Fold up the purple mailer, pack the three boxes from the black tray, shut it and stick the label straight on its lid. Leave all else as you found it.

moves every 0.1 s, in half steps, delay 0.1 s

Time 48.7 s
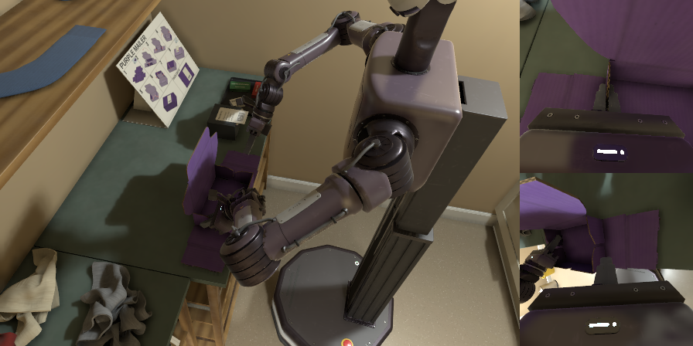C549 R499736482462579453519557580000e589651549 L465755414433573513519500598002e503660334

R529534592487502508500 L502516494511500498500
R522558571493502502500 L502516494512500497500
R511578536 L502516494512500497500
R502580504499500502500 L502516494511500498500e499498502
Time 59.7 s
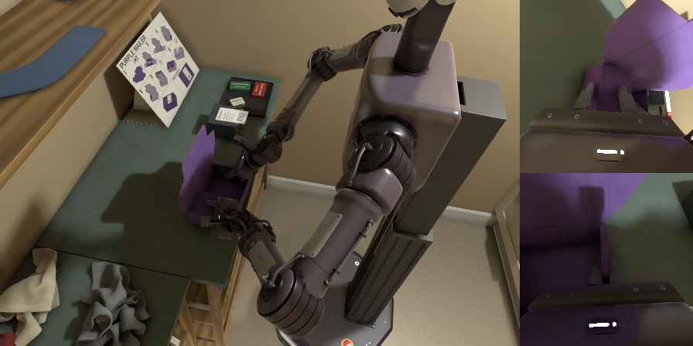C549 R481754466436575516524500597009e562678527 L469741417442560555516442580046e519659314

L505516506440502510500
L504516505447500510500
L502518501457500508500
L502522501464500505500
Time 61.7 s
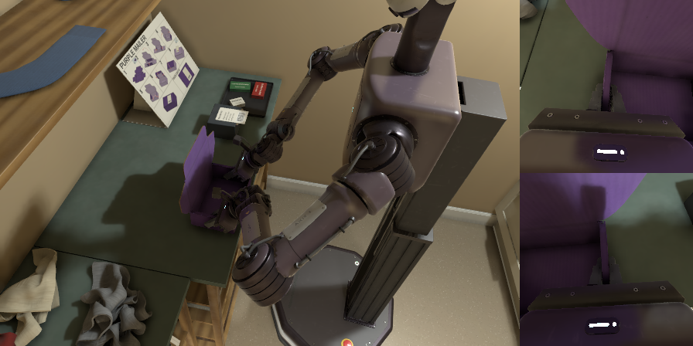C549 R481754465435575515522500597009e562678527 L469752414435574515520499598011e510665328

L499516494
L501526496497498500497
L501530496497498500506
L501522496
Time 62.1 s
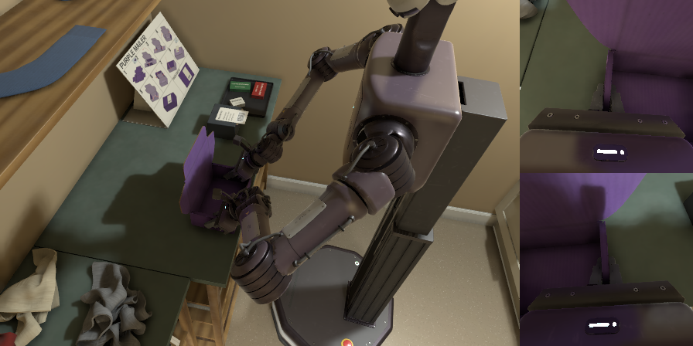C549 R481754465436575515523500597009e562678527 L469753414435574514521499598010e509665329

L501518496499496502490
L501512496
L501508496
L500504497
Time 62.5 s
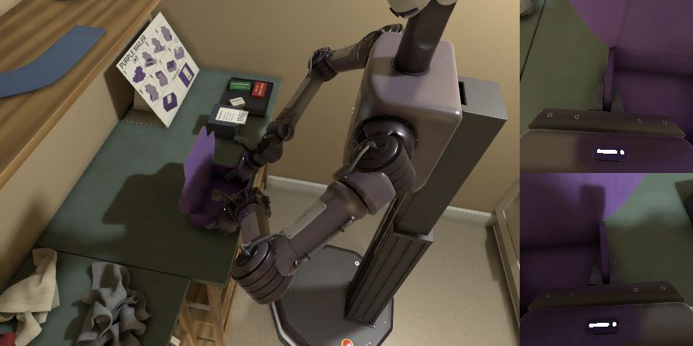C549 R481754465436575515523500597009e562678527 L469754414435575514521500598009e509665329

L500500497
L500498497
hold
hold
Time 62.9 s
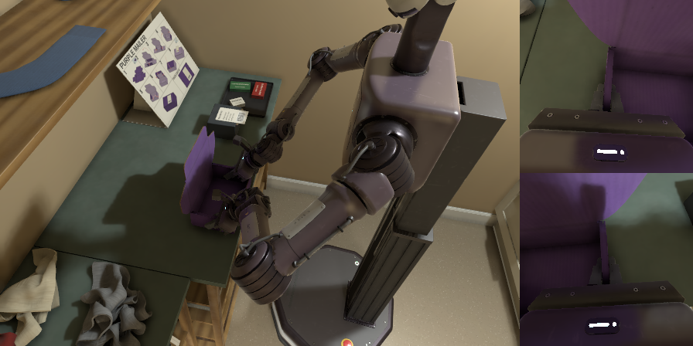C549 R481754465436575515522500597009e562678527 L469754413435575514521500598009e509665329

L494490511499500502519
L494476518500502500500
L517442508508502493500e516488472
L542412491514506488537e534468438
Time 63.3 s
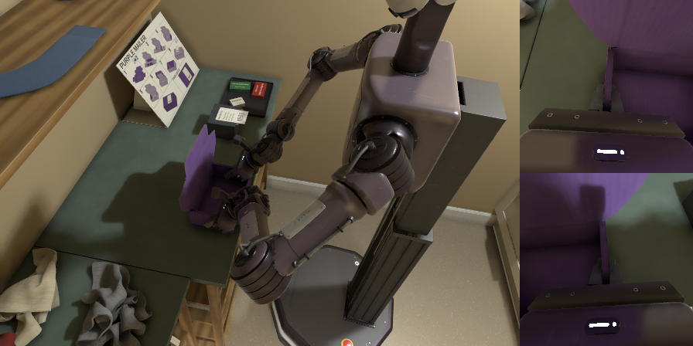C549 R481754465435575514523502597009e562678528 L469751415436575515523500597017e510664327

L534420465514530495500e549436412
L509440454512558507500
L488456456512574517500
L476468462513580522500
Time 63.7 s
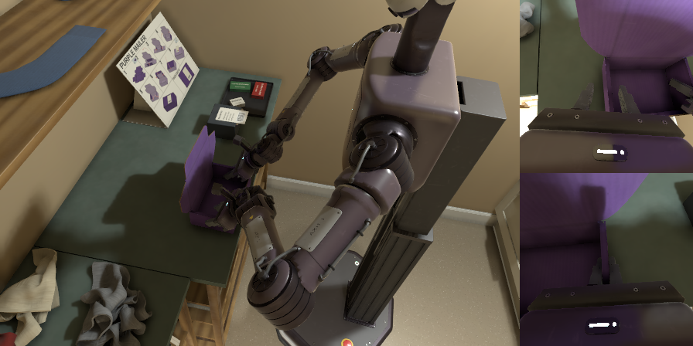C549 R481754465435575515523500597009e561678527 L473735408444573540550492586046e523648307

L466474465512582524500
L457478470513584522500
L443484482514582515500
L430488493513578510500e428512549
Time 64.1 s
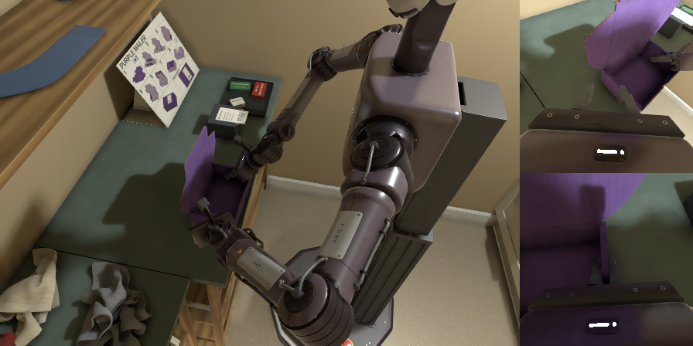C549 R481754465435575515523500597009e562678527 L464730400470560574592497540046e526644305

L428490503512564507500e411514569
L436492512510552503500
L444496515508546499500
L449496522507540500500
